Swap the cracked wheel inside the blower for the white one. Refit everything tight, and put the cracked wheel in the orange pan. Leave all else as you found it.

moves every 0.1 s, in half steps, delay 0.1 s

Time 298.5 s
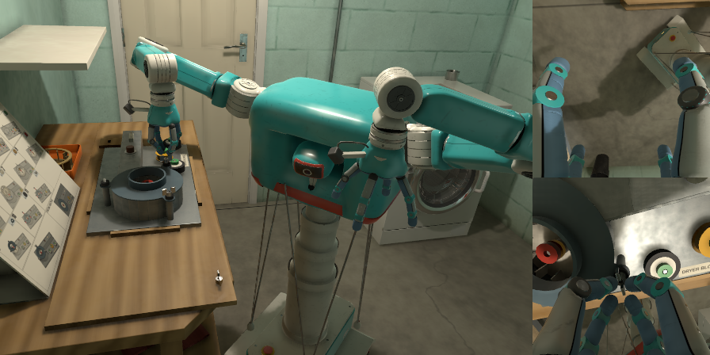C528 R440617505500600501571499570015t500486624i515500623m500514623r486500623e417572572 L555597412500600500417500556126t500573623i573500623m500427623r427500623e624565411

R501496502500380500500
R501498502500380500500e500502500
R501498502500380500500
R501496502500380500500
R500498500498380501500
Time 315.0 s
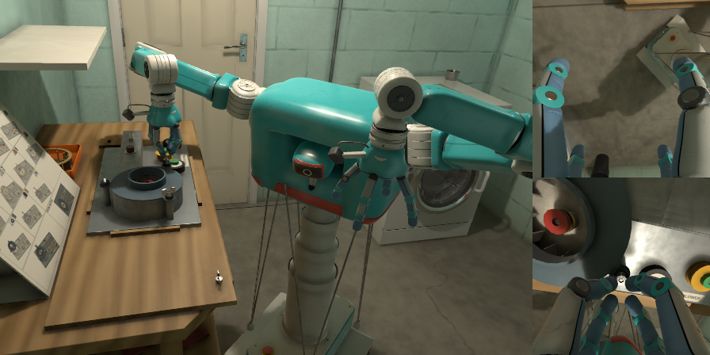C528 R440617505500600501524499597016t500485624i515500623m500515623r486500624e415575571 L555597412500600500417500556126t500573623i573500623m500427623r427500623e624565411

R503498501498380501500e500502500
R501498502500380500500
R501496502500380500500
R500498500500380500500
R500498500500380500500
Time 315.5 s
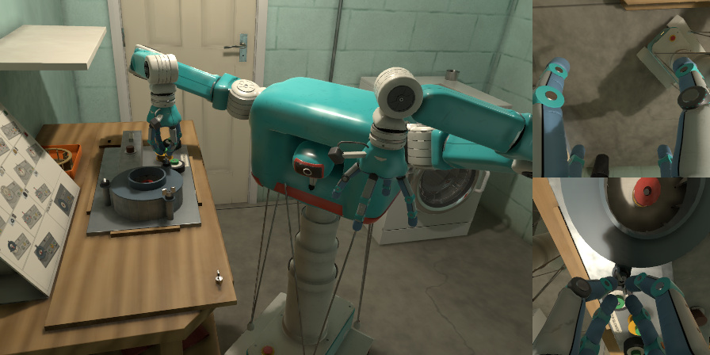C528 R440617505499600501423499564016t500485624i515500623m500515623r486500624e415577571 L555597412500600500417500556126t500573623i573500623m500427623r427500623e624565411

R503498501500380500500e499506496
R503496501500380500500
R501496502500380500500
R501498502500380500500
R501502502500388500500e497510499
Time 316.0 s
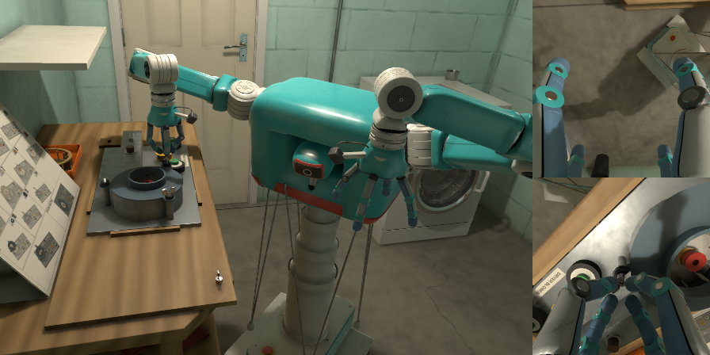C528 R440617505500600500409500458016t500485624i515500623m500515623r486500624e414580570 L555597412500600500417500556126t500573623i573500623m500427623r427500623e624565411

R500516500500430500500
R500530500
R501522502500496500500
R501506502
R503498501
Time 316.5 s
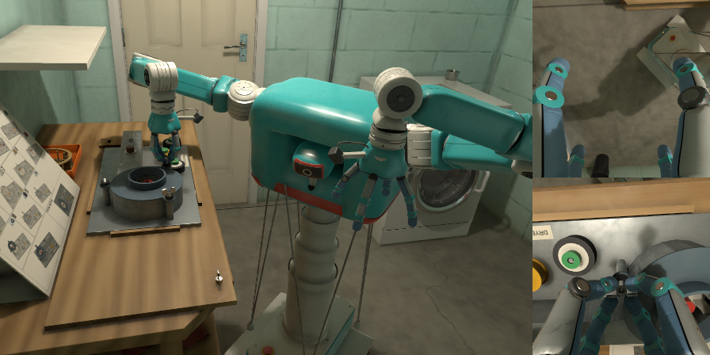C528 R440622505500600501444500417016t500485624i515500623m500515623r486500624e414583570 L555597412500600500417500556126t500573623i573500623m500427623r427500623e624565411

hold
R501496502500508500500
R501496502500550500500r500500499
R501496502500594500500
R503498501500614500500e504484505
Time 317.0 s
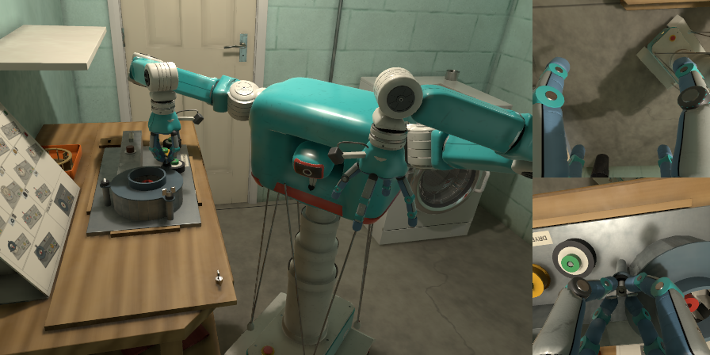C528 R440622505500600500431500427016t500485624i515500623m500515623r485500624e414582570 L555597412500600500417500556126t500573623i573500623m500427623r427500623e624565411

R503498501500618500500
R503496501500620500500
R501498502500620500500i499500500
R501498502500620500500
R503496501500620500500
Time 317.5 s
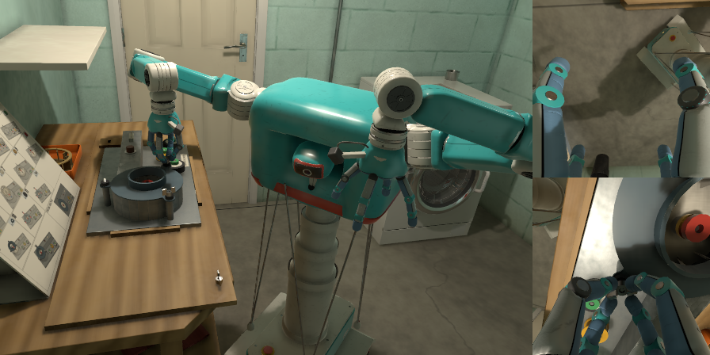C528 R440622505500600501404500528016t500485624i515500623m500515623r485500623e414580571 L555597412500600500417500556126t500573623i573500623m500427623r427500623e624565411

R501496502500620500500
R501498502500620500500
R501498502500620500500r501500500
R501498502500620500500e504488505
R501498502500618500500
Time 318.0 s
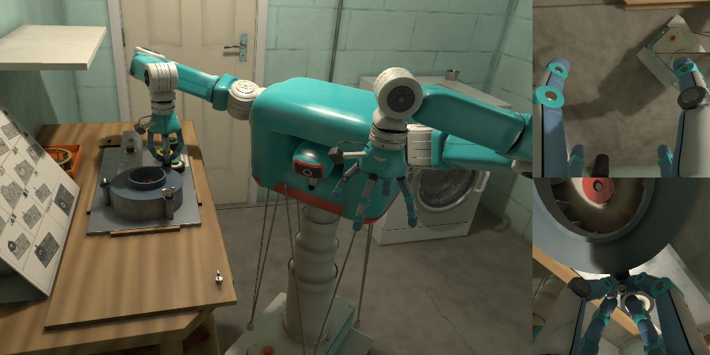C528 R440622505500600501483499599016t500485624i516500623m500515623r485500623e415578571 L555597412500600500417500556126t500573623i573500623m500427623r427500623e624565411

R501498502500618500500i498500499
R501498502500620500500r502500499
R501498502500620500500
R503498501500618500500
R503498501500620500500
